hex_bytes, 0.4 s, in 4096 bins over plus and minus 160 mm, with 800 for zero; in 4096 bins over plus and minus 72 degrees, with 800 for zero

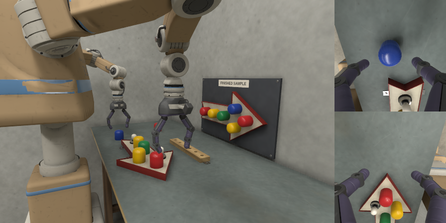R 19 200 586, 0 100 0, -90 0 -43, 75, tips 0 -46 146, 0 45 146. L -279 273 1152, 0 100 -1, 91 0 42, 76, tips 0 47 146, 0 -46 146. Base. Camera 351, 0 16 99, 100 0 0

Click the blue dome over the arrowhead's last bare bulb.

8008008008008008006838008008008008008008007FD82280080080071C8007C17FF80083B80D800800800
